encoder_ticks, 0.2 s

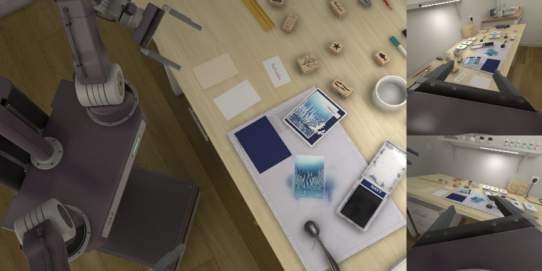R joints 43 49 126 76 82 -17, 405 -164 1074, 49 85 -16, 83 -41 38, 110. L joints 109 22 141 58 78 -11, 224 379 1129, 93 -14 -35, -29 -86 -41, 110. Torso joints 733. Camera 548 -204 2285, -17 28 -94, 96 28 -9
2534,2601,3479,2917,2979,1856,110,3285,2299,3658,2712,2932,1920,110,733

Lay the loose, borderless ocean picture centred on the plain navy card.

2534,2601,3479,2918,2979,1855,110,3285,2300,3657,2712,2931,1919,105,733
